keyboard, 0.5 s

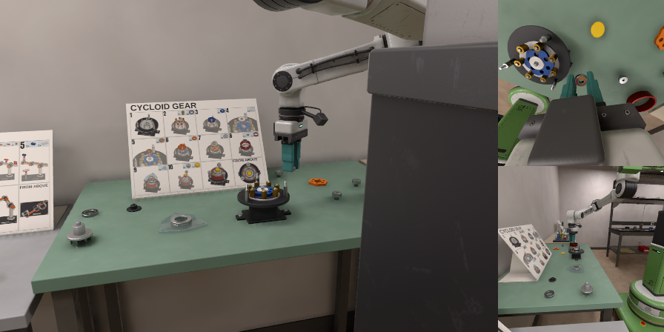R 107 269 939, 0 100 0, 55 0 83, 23. Base. Camera 389, 0 28 96, 100 1 0

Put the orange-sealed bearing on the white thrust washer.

> a66 r3 s46 e12 x23
